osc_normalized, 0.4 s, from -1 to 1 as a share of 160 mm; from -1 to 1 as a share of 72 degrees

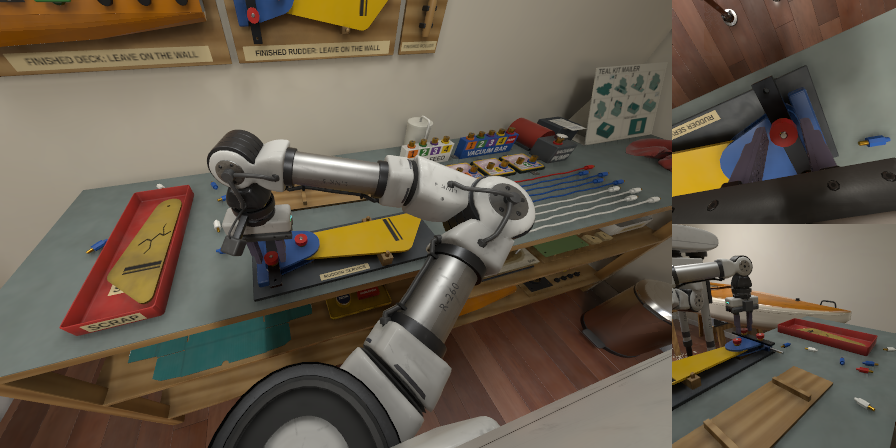R 567 25 86, 0 0 -100, 19 98 0, 38. Base. Camera 248 -23 474, 68 -20 -71, -29 -96 0

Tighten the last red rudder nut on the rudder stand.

[-0.001, 0.002, -0.003, -0.001, 0.000, 0.686, 0.31, 0.000, 0.000, 0.000]
